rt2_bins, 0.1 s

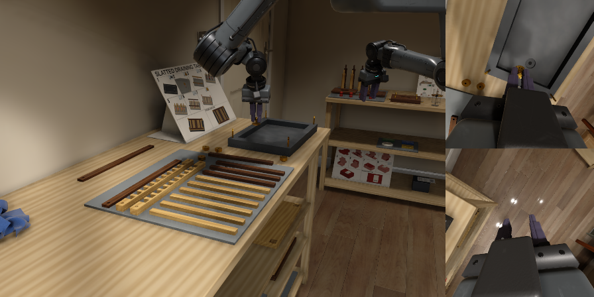R 408 -378 144, 29 -20 -94, -10 -98 18, 40. L 396 164 111, 21 -16 -96, -62 -78 0, 11. Base. Camera -812 862 469, 86 -40 -32, -42 -91 0

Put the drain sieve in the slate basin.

0 128 128 128 128 128 128 146 125 121 120 128 128 128 254 128 128 128
